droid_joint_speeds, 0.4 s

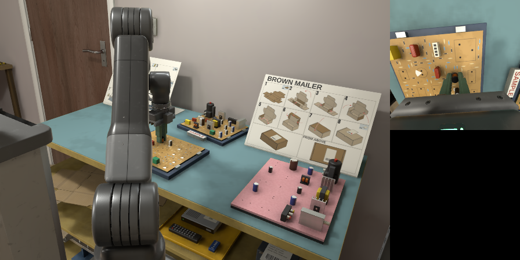R joints -39 51 66 0 62 -48, 572 327 41, 0 0 -100, 100 -6 0, 15. Torso joints 390. Base. Camera -286 -362 568, 77 49 -41, 54 -84 3

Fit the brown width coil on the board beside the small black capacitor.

[0.00, 0.00, 0.00, 0.00, 0.01, -0.01, 0.73, 0.001, 0.000, 0.000, 0.000]
